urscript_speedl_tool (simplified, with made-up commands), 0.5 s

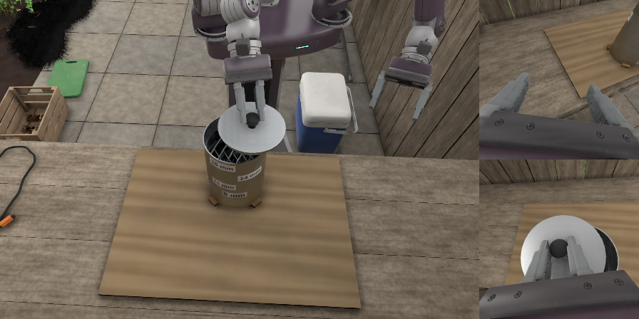R 30 538 498, 12 69 -71, -99 0 -17, 29. L 393 619 600, -36 57 -74, -84 13 52, 94. Camera 826, 1 81 58, 100 -1 0

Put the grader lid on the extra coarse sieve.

right: speedl(in_tool([-0.026, 0.014, -0.008, 0.00, 0.00, 0.00]), a=5)
right: rq_move(204)
left: speedl(in_tool([0.000, 0.000, 0.000, 0.00, 0.00, 0.00]), a=5)
left: rq_move(0)
